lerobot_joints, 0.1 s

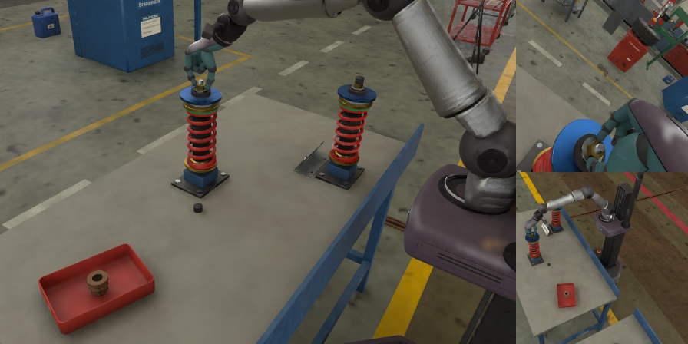R joints -7 46 -16 62 21 37 -15, 758 9 1049, 0 0 -100, 100 4 0, 15, tips 16 23 124, 16 63 124, 6 44 73, -10 40 65, -21 39 59. Torso joints 695. Base. Camera 65 869 1502, 42 -72 -55, -84 -54 7
{"j1.pos": -7.4, "j2.pos": 45.9, "j3.pos": -16.2, "j4.pos": 61.7, "j5.pos": 21.4, "j6.pos": 37.4, "j7.pos": -15.1, "grip.pos": 16, "thumb_x.pos": 15.7, "thumb_y.pos": 23.0, "thumb_z.pos": 123.6, "index_x.pos": 16.3, "index_y.pos": 62.8, "index_z.pos": 123.6, "middle_x.pos": 6.2, "middle_y.pos": 43.5, "middle_z.pos": 73.0, "ring_x.pos": -9.7, "ring_y.pos": 39.8, "ring_z.pos": 65.0, "little_x.pos": -20.9, "little_y.pos": 39.2, "little_z.pos": 58.8, "t1.pos": 694.5, "forward.pos": 0.0, "left.pos": 0.0, "turn_left.pos": 0.0}

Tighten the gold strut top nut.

{"j1.pos": -7.0, "j2.pos": 45.2, "j3.pos": -15.5, "j4.pos": 62.6, "j5.pos": 21.5, "j6.pos": 37.4, "j7.pos": -16.4, "grip.pos": 21, "thumb_x.pos": 14.8, "thumb_y.pos": 21.8, "thumb_z.pos": 124.0, "index_x.pos": 14.8, "index_y.pos": 72.1, "index_z.pos": 125.4, "middle_x.pos": 6.1, "middle_y.pos": 44.1, "middle_z.pos": 74.3, "ring_x.pos": -9.8, "ring_y.pos": 39.9, "ring_z.pos": 66.2, "little_x.pos": -20.6, "little_y.pos": 39.3, "little_z.pos": 60.1, "t1.pos": 694.6, "forward.pos": 0.1, "left.pos": 0.0, "turn_left.pos": 0.0}
